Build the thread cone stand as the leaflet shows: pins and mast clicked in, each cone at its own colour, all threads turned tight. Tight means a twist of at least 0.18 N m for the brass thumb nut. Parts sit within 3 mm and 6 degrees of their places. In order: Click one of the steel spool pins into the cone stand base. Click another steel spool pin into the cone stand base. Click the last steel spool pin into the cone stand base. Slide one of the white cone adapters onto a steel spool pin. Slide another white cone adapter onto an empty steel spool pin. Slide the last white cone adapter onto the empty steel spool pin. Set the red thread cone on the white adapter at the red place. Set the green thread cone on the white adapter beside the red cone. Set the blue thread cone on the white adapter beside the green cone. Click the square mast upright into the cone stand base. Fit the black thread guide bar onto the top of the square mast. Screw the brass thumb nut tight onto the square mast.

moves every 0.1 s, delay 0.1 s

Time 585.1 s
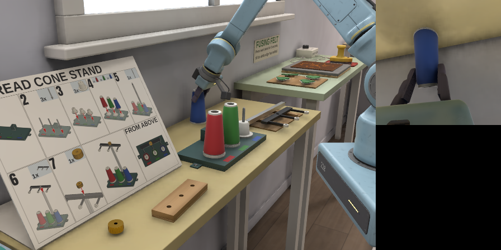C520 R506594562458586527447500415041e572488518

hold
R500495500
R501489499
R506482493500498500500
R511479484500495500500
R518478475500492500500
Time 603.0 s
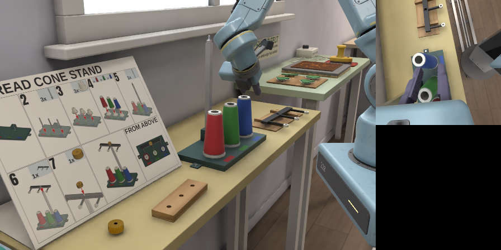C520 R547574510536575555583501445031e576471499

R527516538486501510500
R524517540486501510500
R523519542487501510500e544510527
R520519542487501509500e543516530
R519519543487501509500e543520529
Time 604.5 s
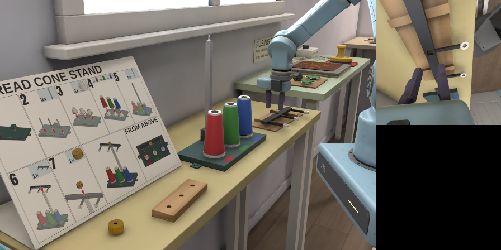C520 R575602562499600500580501441032e630497534

R500500500
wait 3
R500510499
R500519499500500500496
R499523501
R498520501
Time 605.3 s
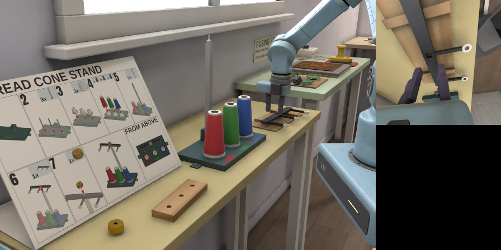C520 R575606562499600500580501441031e629499536

R498512501
hold
hold
R500500500500500500472
hold
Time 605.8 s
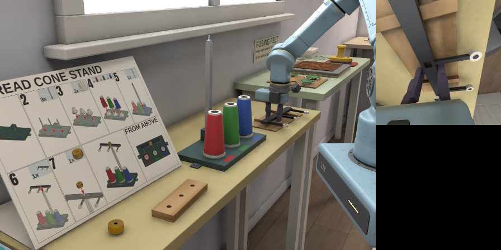C520 R574612563499600500580500441028e628502539

hold
hold
hold
hold
hold
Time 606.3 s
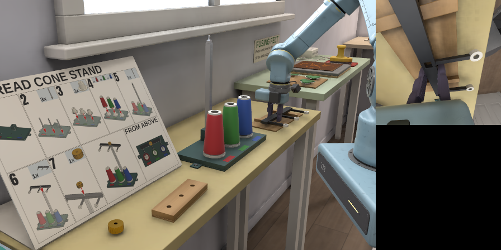C520 R574612563499600500580500441021e628502539

hold
R500494500
R499486499e505493495
R495475495
R491466491
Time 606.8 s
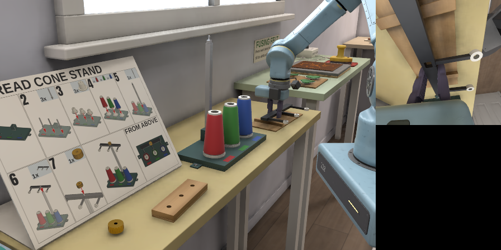C520 R574607562499600500580501441020e628501538

R485459485500499500500
R481456481e494473480
R478455480e493474480
R478455480499499500500e492475479
R478454480e492475477
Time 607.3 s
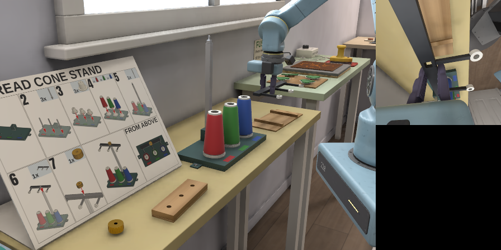C520 R564584553499600500581501441020e626486527

R479453480500499500500e491476476
R479454480e491478476
R479455480500499500500e491481477
R478454480
R478455480
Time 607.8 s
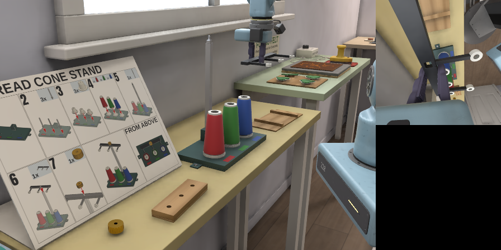C520 R552558542499600500582501443020e622473514

R475456478499499499500
R473461475
R469467471500499500500e482491486
R465474467
R462483465500499500500
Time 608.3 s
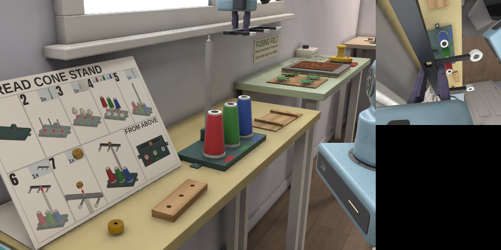C520 R537536528499600500583500444020e614465503

R461491465500499500500
R461494464500499500500
R462497465
R473502476500499501500
R487507488
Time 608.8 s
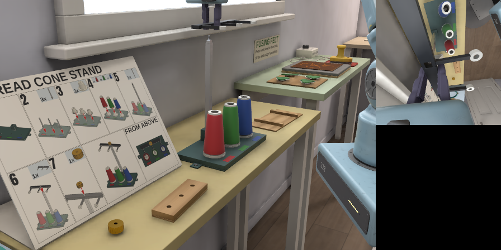C520 R517532509500600500584500446020e598465500

R495507496e495504506
R498504498
hold
R500500500
hold
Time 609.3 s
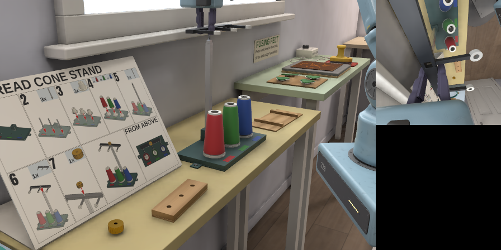C520 R514535506499600500584501446020e595466501

hold
hold
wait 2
R499504500
R498509501
R499511501
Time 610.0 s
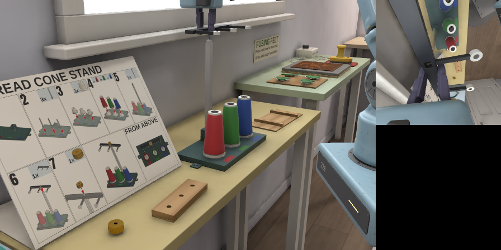C520 R514535507499600500584501446020e594467502

R500510501
R500507500
R500506500
R500506500500499500500
R500506500500497500500
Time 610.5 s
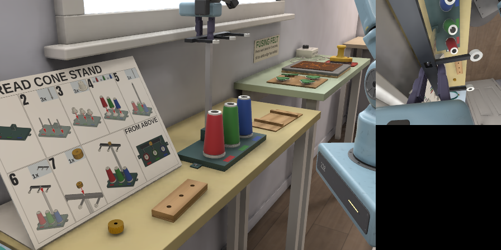C520 R514540507499600500584501446020e593468504

R501505500500497500500
R501505500500498500500
hold
hold
hold
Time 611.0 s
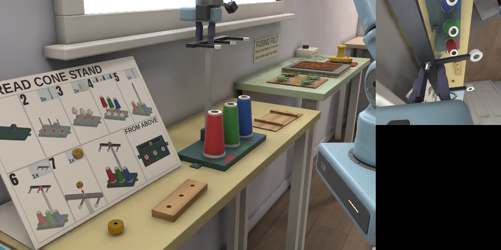C520 R514543507499600500586501450020e593469505

R500501500500499500513
hold
R500500500500500500500
R500500500
hold
hold
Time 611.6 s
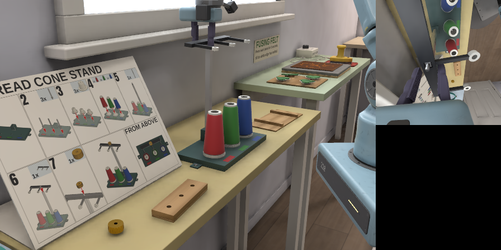C520 R514543507499600500587501450034e593469505

hold
hold
R500497500
R501493499
R502488499
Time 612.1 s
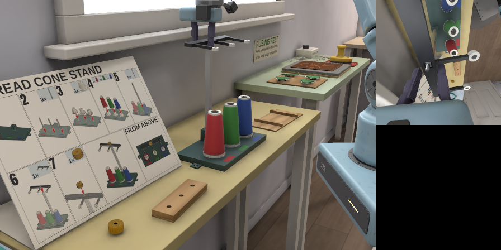C520 R514543507499600500587501450034e593469505

R502484496
R496484485500503500500e499495491
R490487472500507500503e491496488
R483493461500510500500e484496485
R480497454500511500500e478498485
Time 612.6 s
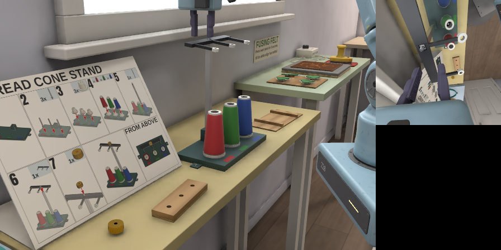C520 R512535500499600500584501446036e593466500

R478500452500512500500
R478501452500512500500
R478502451500512500500
R478505452500512500503
R478510453500513500500e468508489
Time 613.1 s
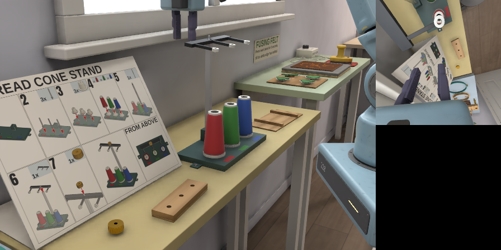C520 R501535474500600500570500428037e579466491

R479517456499513500500
R480525459499512500500
R482531461500512501500
R484534464500512501500
R484536466500512500500
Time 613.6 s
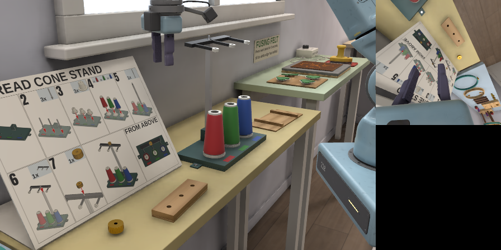C520 R489546450500600500551500414040e561472484

R484537467500512500500e466522487
R485537467500512500503
R484538466500512501500
R484538466500512501500
R484538466499512500500
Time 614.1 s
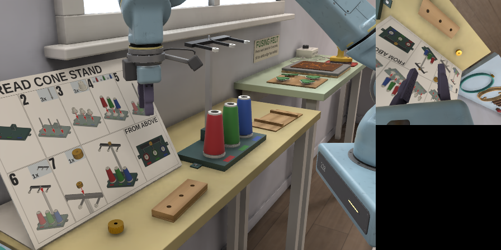C520 R481567431500600500530500405043e542483475

R484537466499512500500
R484537466500512500500e473530475
R484537466500512501500e475531474
R484539467500512501500e477532472
R486537469500511500500
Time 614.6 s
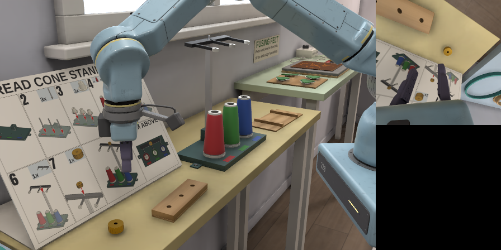C520 R472588412500600500507500400043e527499460

R491530481500507500500
R496523491
R499513498
R499506499
R500502500500501500500
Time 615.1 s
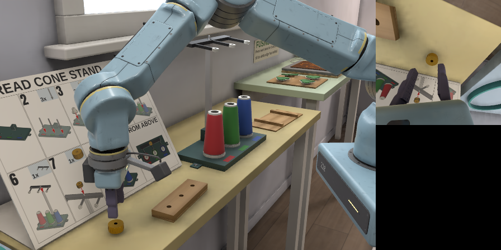C520 R468603402500600500496500400043e520511451

R500500500
hold
hold
hold
R500509500
R500517500499499501491
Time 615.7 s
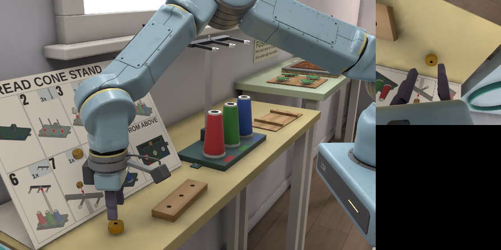C520 R468604402500600500495500400043e520511451

R499521502
R500518503500500500500
R500511501
hold
hold
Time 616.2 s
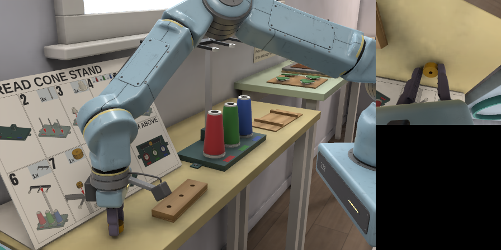C520 R468612403500600499496499400034e518516451

R500500501500500500466
hold
hold
hold
hold
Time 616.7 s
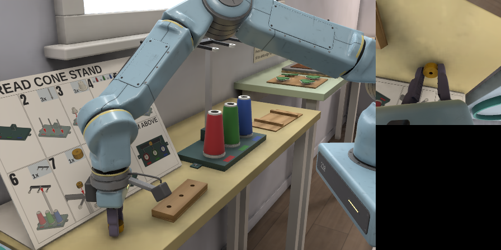C520 R468612403499600499496499400027e518516451

hold
hold
hold
R500495499
R501489501
R503479507e506486510
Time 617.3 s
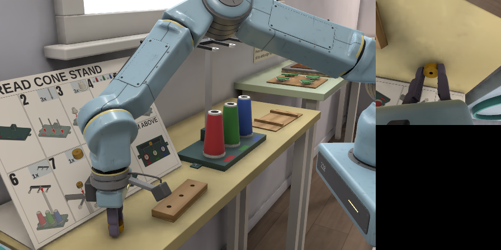C520 R468612403500600499496499400026e518516451

R506471514e510479517
R510466522
R514463529
R515463533
R514463533
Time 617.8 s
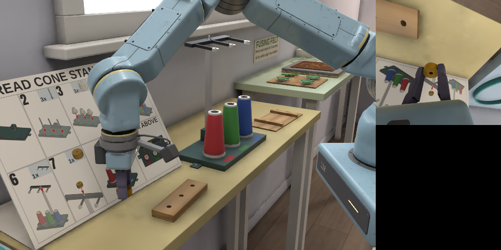C520 R472596412499600499496499400026e525503460

R514462532
R515462533e527472525
R515463533
R514463533
R515462532
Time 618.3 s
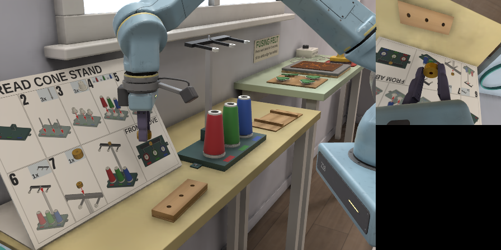C520 R480575431499600499496499400026e540486474

R514463531500499500500
R514463533
R515464532e531482513
R515464534
R515466535
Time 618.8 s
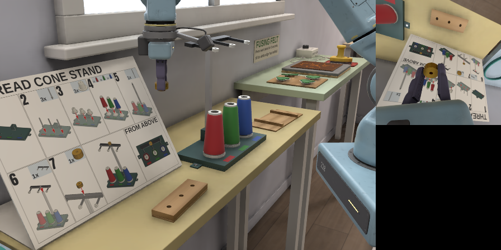C520 R487556447499600499497499400026e558473482

R516470536
R517474540
R519479543
R520483544e527492508
R520487545e525495509
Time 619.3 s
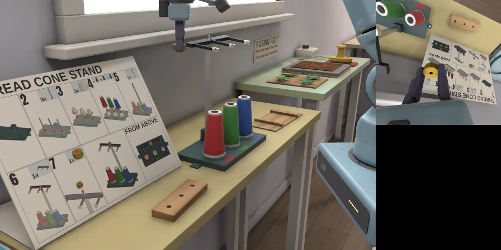C520 R496539468499600499497499400026e576465485

R520489546e523495507
R520490546500499499500
R520490547
R519490546
R518491542
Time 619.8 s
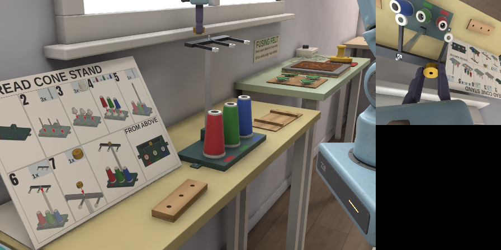C520 R509532496499600499498499400026e588462489

R513498529
R506506514
R502506505
R501503502
hold
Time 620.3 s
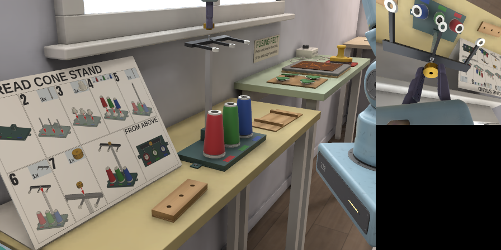C520 R514531510500600499498499400026e592462491

hold
hold
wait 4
R500503500e501502504
R500506500
R500507501
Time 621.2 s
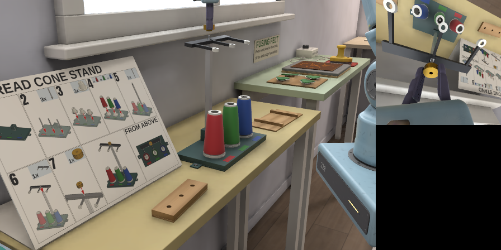C520 R515532510500600499498499400026e593462492

R500507500500500501500
R500506500
R501505500
R500505500
R500504500
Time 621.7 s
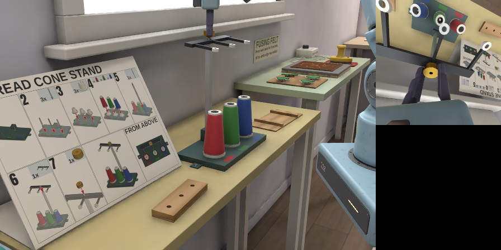C520 R515536510499600499498499400026e593463493

hold
hold
R498501500500516500500
R496501501501533499500
R495501501500543499500
R495501503500549500500e493499494
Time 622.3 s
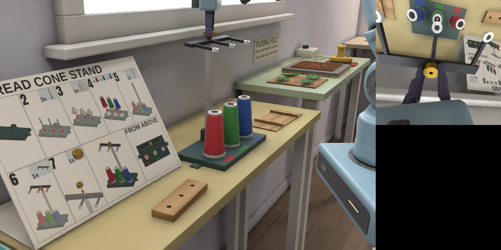C520 R514536510499600500473499404026e591463492

R496501504500552500500e493500495
R497501504500553500500e493500494
R498501505500553500500e493499494
R499501506499553500500e494499494
R500500506499552500500e495499494
